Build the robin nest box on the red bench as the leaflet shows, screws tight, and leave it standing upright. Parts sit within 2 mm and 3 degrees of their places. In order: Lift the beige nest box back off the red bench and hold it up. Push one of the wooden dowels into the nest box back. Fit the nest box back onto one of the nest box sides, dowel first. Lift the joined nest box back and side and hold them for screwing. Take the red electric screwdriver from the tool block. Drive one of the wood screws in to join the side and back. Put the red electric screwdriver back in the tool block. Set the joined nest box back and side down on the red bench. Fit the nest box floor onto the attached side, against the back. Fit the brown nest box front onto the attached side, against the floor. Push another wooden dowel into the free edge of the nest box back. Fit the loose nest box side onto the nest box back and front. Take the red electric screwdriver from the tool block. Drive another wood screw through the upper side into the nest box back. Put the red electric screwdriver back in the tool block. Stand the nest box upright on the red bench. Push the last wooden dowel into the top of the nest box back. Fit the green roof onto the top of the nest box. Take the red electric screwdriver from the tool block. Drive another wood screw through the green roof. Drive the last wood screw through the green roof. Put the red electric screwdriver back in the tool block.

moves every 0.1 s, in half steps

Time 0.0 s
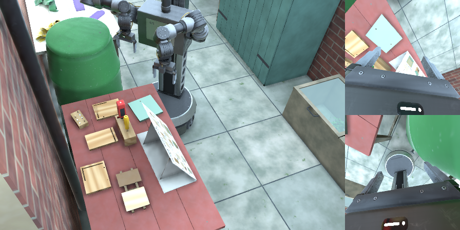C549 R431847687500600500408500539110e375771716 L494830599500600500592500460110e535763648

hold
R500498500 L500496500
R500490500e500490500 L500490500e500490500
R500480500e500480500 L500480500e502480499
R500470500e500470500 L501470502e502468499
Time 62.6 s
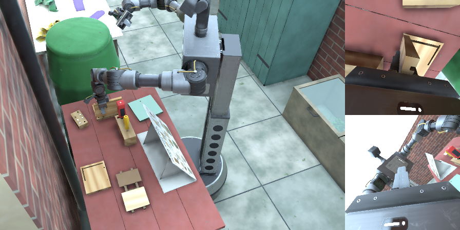C549 R439790674537474411441568456000e490786740 L402883580501600500462500593015e438779542

hold
hold
hold
hold
L500502500
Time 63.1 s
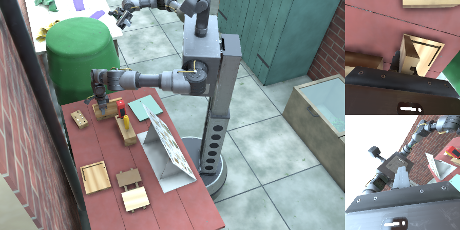C549 R439790674537474411441568456000e490786740 L403884580501600500462500593015e438780542

L500506500
L500510500
L500510500
hold
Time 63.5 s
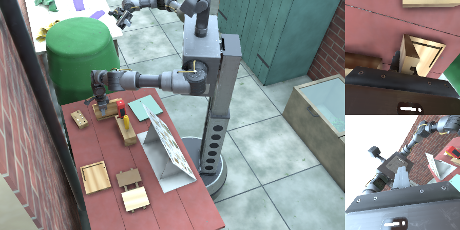C549 R439790674537474411441568456000e490786740 L403886580501600500462500593015e438782543

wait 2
L500502500
L500504500
L500510500
L500514500
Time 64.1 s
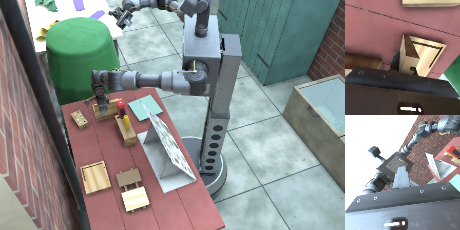C549 R439790674537474411441568456000e490786740 L403886580500600500462500593015e438782543

L500516500503500501500
L500518500
L500520500
L500520500500498500500
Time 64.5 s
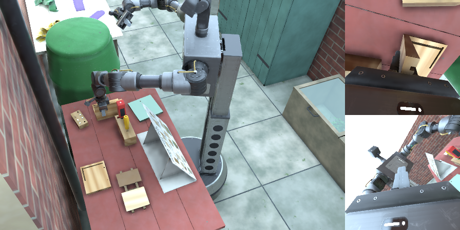C549 R440790674537475411441568456000e490786740 L403887580500600500462500593015e438783543

hold
hold
hold
L500508500
L500500500500500500517
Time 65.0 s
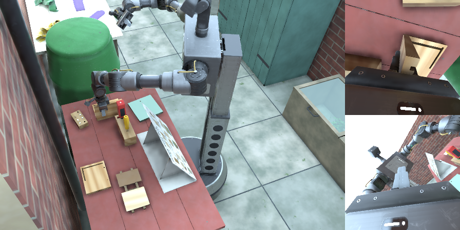C549 R440790674537474411441568456000e490786740 L403887580500600500462500592015e438783543

L500498500
hold
hold
L502498499
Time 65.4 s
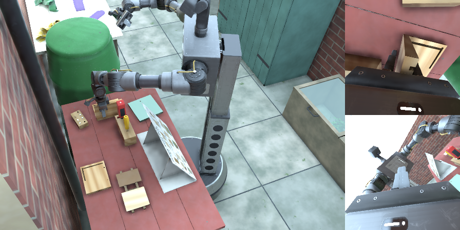C549 R439790674537474411441568456000e490786740 L403887580500600500462500592032e438783543

L502498499
L503496501
L519496507
L541496516
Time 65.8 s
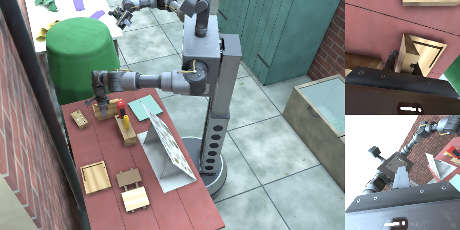C549 R439790674537474411441568456000e490786740 L404887580500600500462500592032e438782542

L562496524
L569498526
L562502524
L548504520
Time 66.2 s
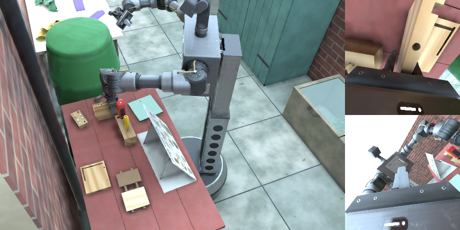C549 R439790674537474411441568456000e490786740 L417886585500600500462500592032e438782540

L527506512502500499500
L511506503
hold
L500502500
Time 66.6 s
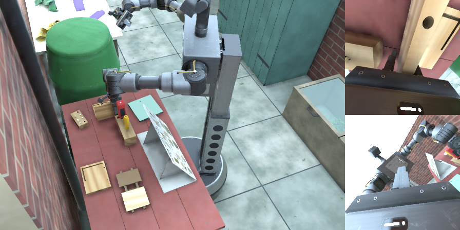C549 R439790674537474411441568456000e490786740 L420887587500600501462499592032e438782539

L500502500500500500468
hold
L500500500
hold
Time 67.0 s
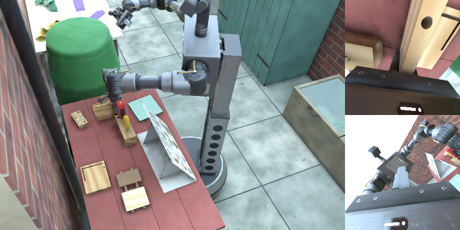C549 R439790674537474411441568456000e490786740 L420887587500600501462499592014e438783539

hold
L500496500
L500490500
L500484500
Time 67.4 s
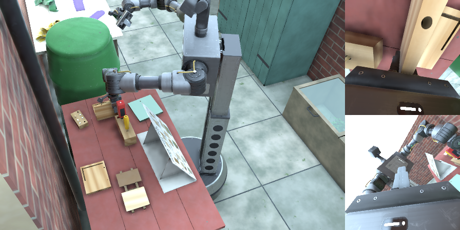C549 R439790674537474411441568456000e490786740 L420886587500600501462499592014e438782539

L500480500
hold
L500490500
hold
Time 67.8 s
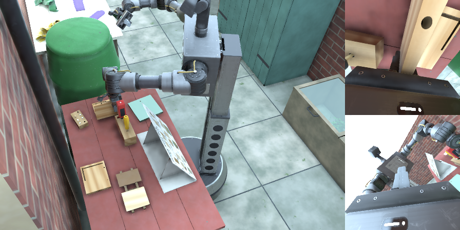C549 R439790674537474411441568456000e490786740 L420884587500600501462499592014e437780539

hold
hold
R502460499 L500470500e496472499
R502428499 L497446499
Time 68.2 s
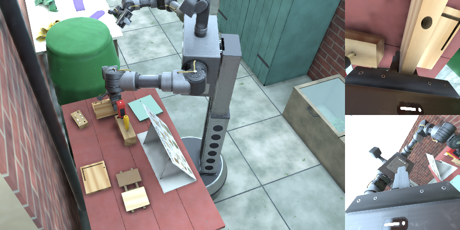C549 R439785674537474411441568456000e490786741 L420881587500600501462499592014e437779539

R502440499 L483446499
R504476499 L463462501
R500496500 L432462503
L413456504
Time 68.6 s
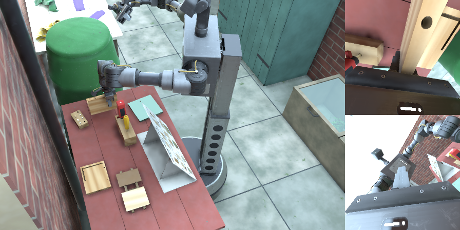C549 R439780674537475411441568456000e490785741 L410872587501600501462499592014e437772540

L420458505
L442466504
L471482501
hold
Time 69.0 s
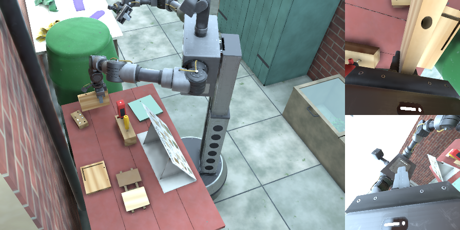C549 R439780674537474411441568456000e490785741 L400867588500600501462499592014e437770546

hold
hold
L500498500501500502500
hold
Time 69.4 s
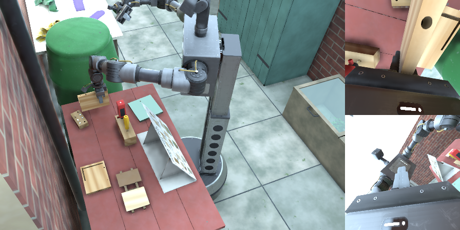C549 R439780674537474411441568456000e490785741 L400867588500600501462499592014e438770546

hold
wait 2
R501498497
hold
hold
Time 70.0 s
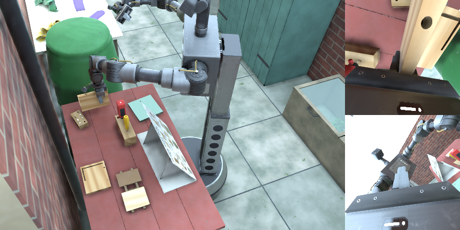C549 R439780674537474411441568456000e490786741 L400867588500600501462499592014e437770546

hold
B500500503
B500500513
B500500527
L498498494 B500500541
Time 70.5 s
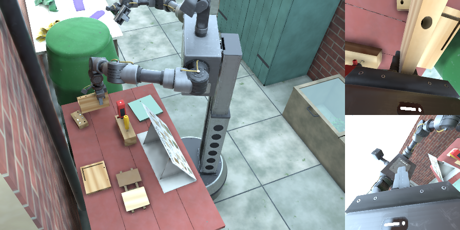C549 R436780670541474412443568454000e485786738 L401867582500600501458499591014e440770542

R498498492 B500500552
L500498492 B500500561
R501500496 B500500569
R502500498 B500500572
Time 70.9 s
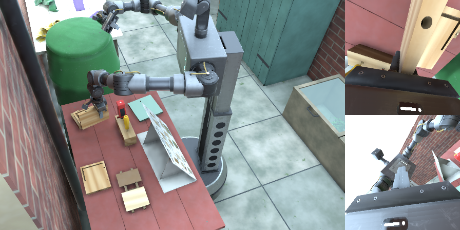C549 R424780647556474421453568444000e459786724 L405867554500600501442499582014e451769522

B500500572
B500500572
B500500567
B500500559
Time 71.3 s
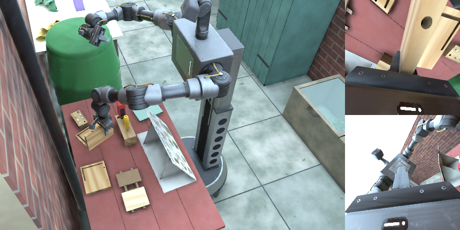C549 R416780618571474435465568435000e434786701 L417867524500600501426499568014e468769502

B500500550
B500500537
L499496504 B500500524
R501500506 B500500511
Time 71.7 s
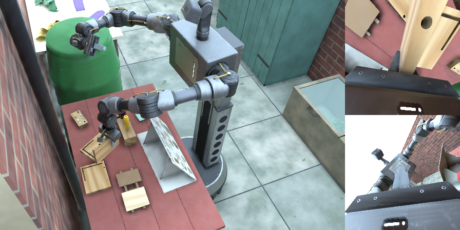C549 R414780602579474444474568432000e422786686 L427867508499600501419499558014e480769493

R500500508 L499498506
hold
L499498502
R502498499
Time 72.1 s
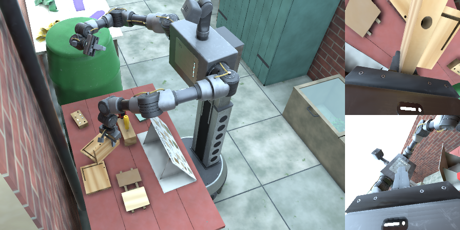C549 R414780602579474444474568432000e421785686 L427867509499600501418499558014e480770493

hold
hold
hold
hold
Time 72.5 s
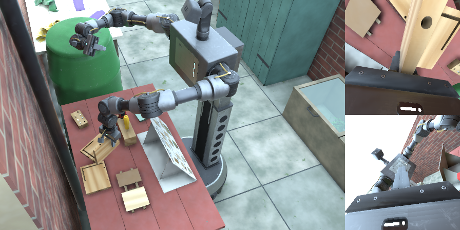C549 R414780602579474444474568432000e421786686 L427867508499600501419499558014e480770493

R510516486507498514540
R520534472514496526540
R526544463520496536540
R527550461522498541540
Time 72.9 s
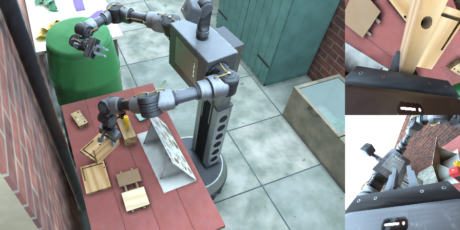C549 R417786598583491445465569436031e419775685 L427867508499600501419499558014e480770493

R527554461525496546539e477402461
R531566454530494553500e477406444
R535582443537494565500e483408438
R540594434542492577500
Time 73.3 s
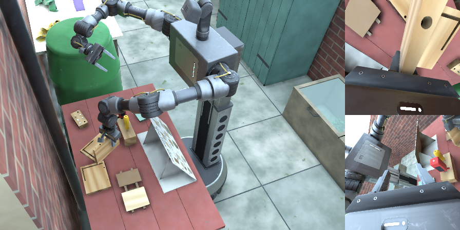C549 R423800588580532450442563448070e415757675 L426867508499600501419499558014e480770493

R538596433543492579500
R534594434543492581500
R529590435543492581500
R527586437543492579500e500436341
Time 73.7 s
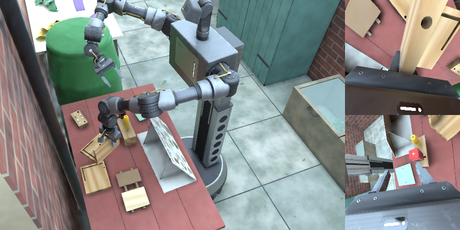C549 R430819575550582471417537459070e412743655 L427867508499600501419499558014e480770493

R527584437543492579500e515440306
R523570444536494569500e529458309
R520550456527494555500
R513530474516496533500
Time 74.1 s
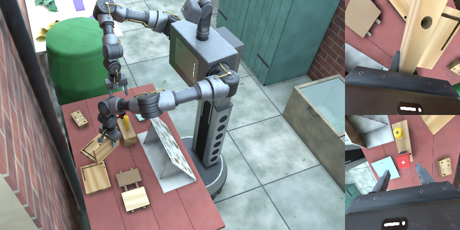C549 R434833563506600497409505460070e417734619 L427867508499600501419499558014e480769493

R506514491507498514500
hold
hold
hold
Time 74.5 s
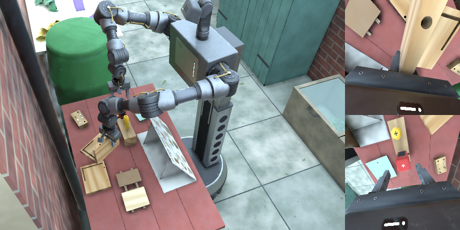C549 R435835562500600500409500459070e419734613 L426867509499600501419499558014e480770493

hold
hold
hold
R500500500
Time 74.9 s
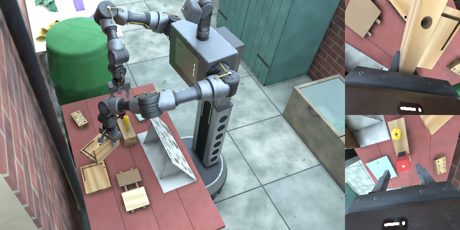C549 R435835562500600500409500459070e419734613 L427867508499600501419499558014e480770493

hold
hold
hold
R500516500
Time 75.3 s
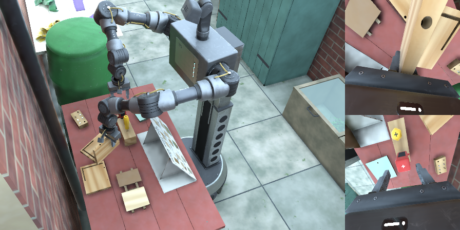C549 R435835562500600500409500459070e419734612 L427867508499600501419499558014e480770493

R498532499
R498536499
R498536499
R500546500
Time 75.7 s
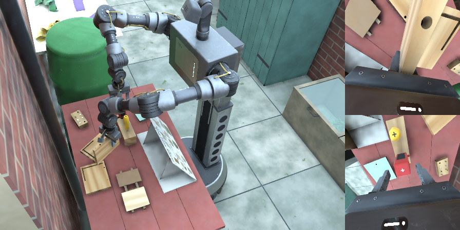C549 R434842562500600500409500459070e418739611 L427867508499600501419499558014e480770493

R501560502
R501568502e494548482
R500568500500500500500
R502558501
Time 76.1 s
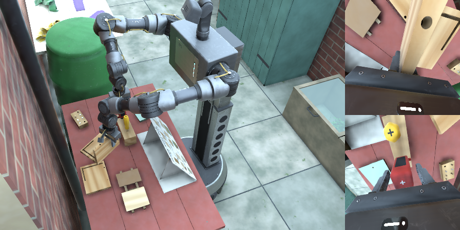C549 R434855562500600500409500459070e416749608 L427867508499600501419499558014e480769493

R502542501
R502524501
R502512501
hold
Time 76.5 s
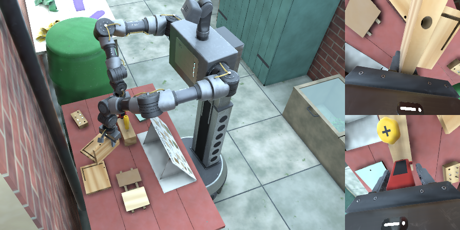C549 R435861562501600500409501459070e416754606 L427867508499600501419499558014e480770493

hold
R500500500500500500460
R500500500500500500460
R500500500500500500460
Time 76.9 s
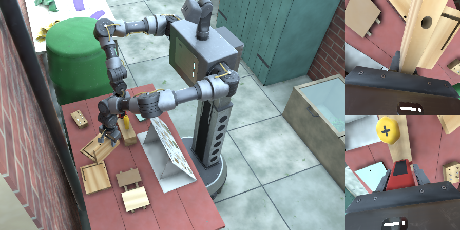C549 R435862562501600500409501459050e416754606 L427867508499600501419499558014e480770493

R502498501500500500460
R502498501500500500490
R502498501500500500490
R500498500500500500490
hold
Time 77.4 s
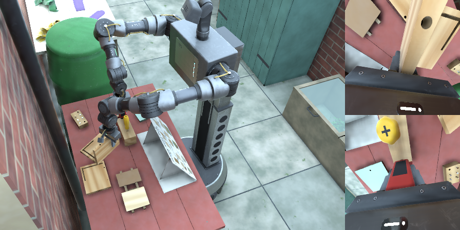C549 R435862562501600500409501459042e416754606 L427867508499600501419499558014e480770493

hold
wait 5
R499498502
hold
hold
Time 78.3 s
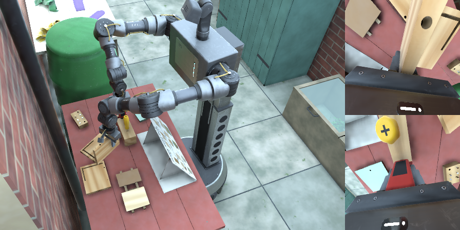C549 R434862562501600500409501459042e416754607 L427867508499600501419499558014e480770493

hold
R499484502
R499470502
R500450500
R502436501
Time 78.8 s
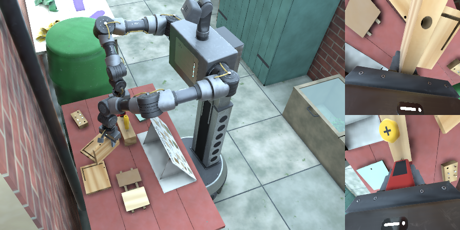C549 R434857562501600500409501459042e416751608 L427867508499600501419499558014e480770493

R502426501e509440513
R502428501e511442513
R502442501e509456513
R498460501e506472510
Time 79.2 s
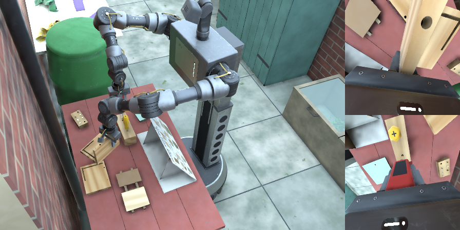C549 R434843562501600500409501459042e417740611 L427867508499600501419499558014e480770493

R478478505e500484515
R454488509500502500500e494494521
R420492512e490500532
R390490517e491496535
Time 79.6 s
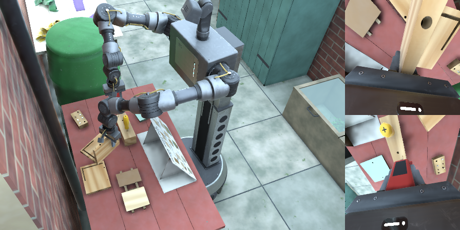C549 R426840563501600500408501460042e416738615 L427867508499600501419499558014e480769493

R375490521499502502500e491500533
R370494522e486522529
R372504523499502502500e483540516
R373516521499504502500e484552504
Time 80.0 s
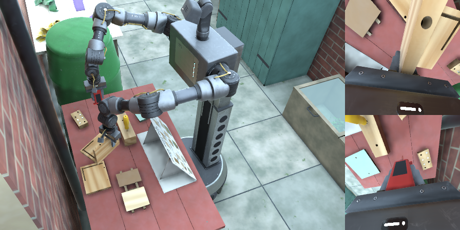C549 R400840567501600500408501461042e414742621 L427867508499600501419499558014e480770493

R375524521
R381528521e494558474
R405522515
R435516510501502502500
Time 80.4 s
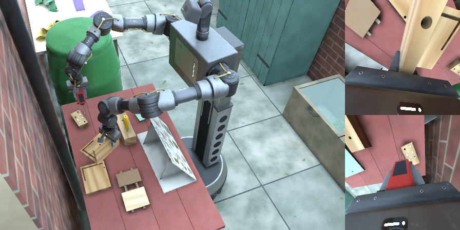C549 R376845571501600500407501462042e413753617 L426867508499600501419499558014e480770493

R468506504
hold
R502496499499500502500
hold
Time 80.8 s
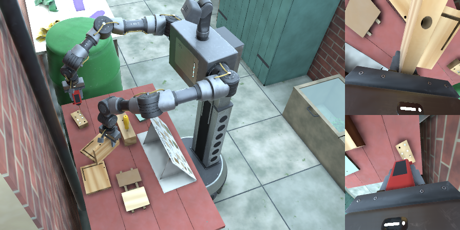C549 R372846572500600501407500463042e413755614 L427867508499600501419499558014e480770493

hold
R502504501
R502510501
R502518499
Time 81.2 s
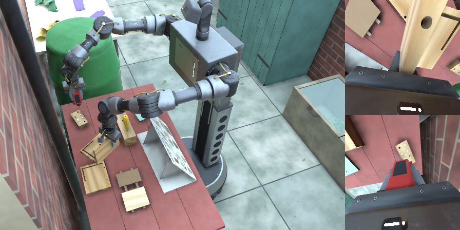C549 R372847572500600500407500463042e413756614 L427867508499600501419499558014e480770493

R503522497e496530499
R502522499e496530501
R502516501498500499500e499518502
R500506500
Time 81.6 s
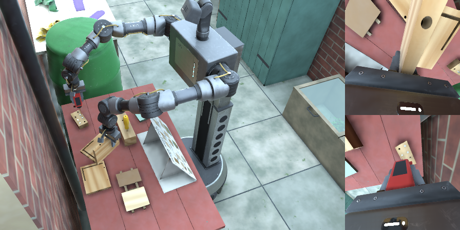C549 R372852571500600500407500463042e413761614 L427867508499600501419499558014e480770493

hold
hold
hold
hold
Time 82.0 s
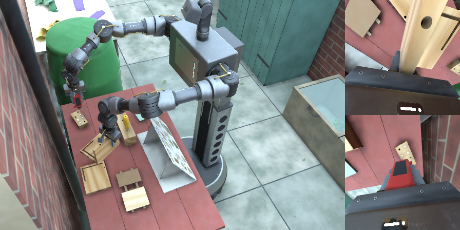C549 R372852571500600499407500463042e413761614 L427867508499600501419499558014e480770493

R502498501
R502500501
R504502501
R503502503
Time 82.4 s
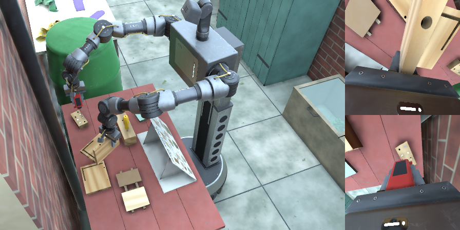C549 R372853571500600499407500463042e412761614 L427867508499600501419499558014e480770493

R501502502
R502504501
R502506501
hold
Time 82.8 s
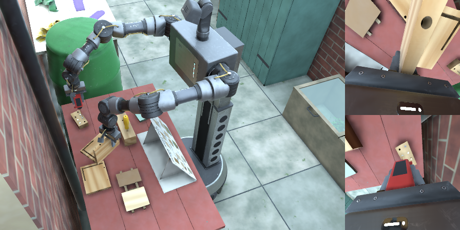C549 R372854572500600499407500463042e412762614 L427867508499600501419499558014e480770493

hold
R500502500
hold
hold
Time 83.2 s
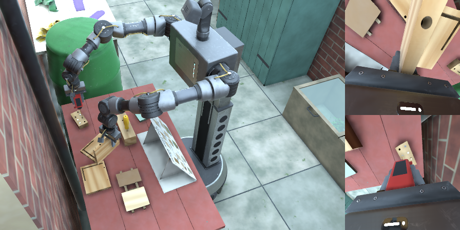C549 R372854572500600500407500463042e412762614 L427867508499600501419499558014e480770493

hold
hold
R500492500
R500480500
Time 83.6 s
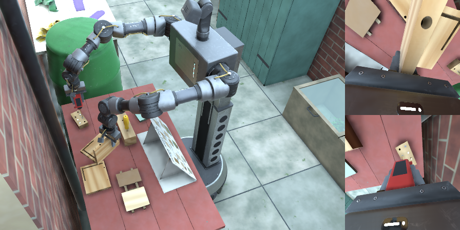C549 R372853572500600500407500463042e412762614 L427867508499600501419499558014e480770493

R500464500
R502452501
R504448501
R502448501
